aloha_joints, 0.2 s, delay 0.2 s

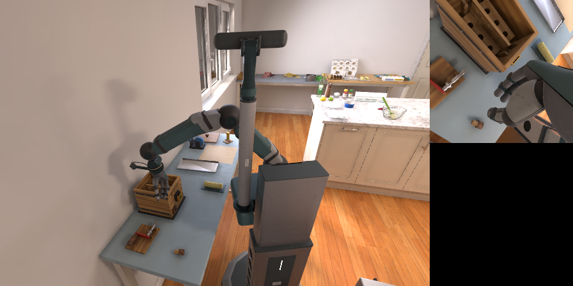R joints -91 33 84 71 108, 26 543 233, -57 7 -82, 76 -32 -56, 22, tips 15 28 124, 21 66 125, 4 65 125. Torso joints 727. Base. Camera -668 322 908, 86 -5 -51, -9 -100 -4
[-1.582, 0.576, 1.460, 1.243, 1.891, 0.23, 0.015, 0.028, 0.124, 0.021, 0.066, 0.125, 0.004, 0.065, 0.125, 0.727, 0.000, 0.000, 0.000]

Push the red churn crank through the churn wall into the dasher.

[-1.577, 0.575, 1.462, 1.241, 1.886, 0.23, 0.015, 0.028, 0.124, 0.021, 0.066, 0.125, 0.004, 0.065, 0.125, 0.727, -0.019, 0.000, 0.018]
